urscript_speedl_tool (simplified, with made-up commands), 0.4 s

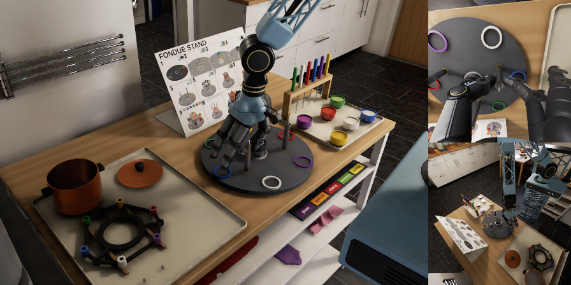R 101 619 866, -1 100 0, -82 -1 -57, 11, tips 0 -19 175, 30 105 172, 0 15 177, -30 98 175. Camera 727, 0 57 82, 100 0 0

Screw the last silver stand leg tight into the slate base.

speedl(in_tool([-0.003, 0.000, 0.000, 0.02, 0.01, 1.89]), a=5)
rq_move(254)
set_thumb([0.000, -0.003, 0.002])
set_index([0.000, 0.004, -0.003])
set_middle([0.000, 0.003, 0.003])
set_ring([0.000, 0.000, 0.000])
